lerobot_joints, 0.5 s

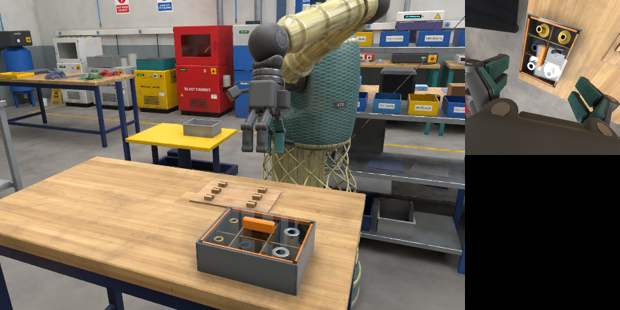R joints 121 -12 -66 88 -109 62 61, 809 -599 1110, 29 -16 -94, -70 63 -32, 112. Torso joints 619. Base. Camera 1485 -887 1362, -90 29 -33, 31 95 -2
{"j1.pos": 121.3, "j2.pos": -11.9, "j3.pos": -65.8, "j4.pos": 87.9, "j5.pos": -109.3, "j6.pos": 61.5, "j7.pos": 61.3, "grip.pos": 100, "t1.pos": 618.6, "forward.pos": 0.0, "left.pos": 0.0, "turn_left.pos": 0.0}

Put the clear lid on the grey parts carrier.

{"j1.pos": 121.9, "j2.pos": -12.0, "j3.pos": -65.5, "j4.pos": 88.7, "j5.pos": -108.3, "j6.pos": 60.9, "j7.pos": 60.5, "grip.pos": 100, "t1.pos": 618.6, "forward.pos": -0.1, "left.pos": 0.0, "turn_left.pos": 0.0}
